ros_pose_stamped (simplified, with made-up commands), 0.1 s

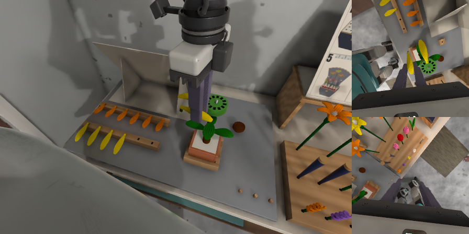R 335 -300 1103, 0 0 -100, -77 -64 0, 63. L 379 107 1052, -1 -9 -100, 100 -5 0, 21. Base. Head 28 50. Camera 137 36 1331, 56 30 -77, 47 -88 0
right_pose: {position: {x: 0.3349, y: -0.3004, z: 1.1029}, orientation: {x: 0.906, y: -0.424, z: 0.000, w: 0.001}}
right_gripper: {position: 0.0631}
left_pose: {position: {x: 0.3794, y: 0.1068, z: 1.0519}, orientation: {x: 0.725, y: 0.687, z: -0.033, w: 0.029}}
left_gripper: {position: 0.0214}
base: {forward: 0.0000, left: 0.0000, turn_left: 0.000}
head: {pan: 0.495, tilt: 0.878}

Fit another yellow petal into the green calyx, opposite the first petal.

right_pose: {position: {x: 0.3350, y: -0.3003, z: 1.1029}, orientation: {x: 0.906, y: -0.424, z: -0.001, w: 0.001}}
left_pose: {position: {x: 0.4136, y: 0.0641, z: 1.0778}, orientation: {x: 0.685, y: 0.727, z: -0.032, w: 0.035}}
left_gripper: {position: 0.0004}
